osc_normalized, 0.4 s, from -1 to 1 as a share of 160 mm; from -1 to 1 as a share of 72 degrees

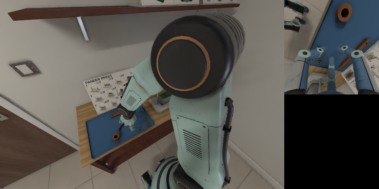R 354 92 113, 18 0 -98, 98 0 18, 28, tips 0 -23 146, 19 11 146, -19 11 147. Base. Camera 42 169 712, 61 -35 -71, -50 -86 0

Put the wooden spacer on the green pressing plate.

[-0.019, 0.541, -0.148, -0.003, 0.111, -0.003, 0.60, 0.000, 0.000, 0.000, 0.000, 0.000, 0.000, 0.000, 0.000, 0.000, 0.000, 0.000, 0.000]
